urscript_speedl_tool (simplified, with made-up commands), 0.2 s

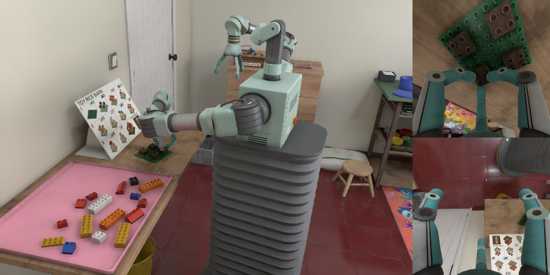R 144 445 1750, 0 100 0, -70 0 -71, 142, tips 0 -82 147, 71 41 147, -71 41 147. L -183 747 1465, 0 100 0, -84 0 55, 22, tips 0 19 133, 17 -9 132, -17 -10 132. Base. Camera 777, 1 42 91, 100 -3 0

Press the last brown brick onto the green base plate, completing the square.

right: speedl(in_tool([0.000, 0.000, 0.000, 0.00, 0.00, 0.00]), a=5)
right: rq_move(0)
right: set_thumb([0.000, 0.000, 0.000])
right: set_index([0.000, 0.000, 0.000])
right: set_middle([0.000, 0.000, 0.000])
left: speedl(in_tool([0.003, -0.003, 0.016, 0.00, 0.00, 0.00]), a=5)
left: rq_move(241)
left: set_thumb([0.000, -0.014, -0.007])
left: set_index([-0.025, 0.012, -0.016])
left: set_middle([0.025, 0.012, -0.016])
set_base([0.000, 0.000, 0.00])
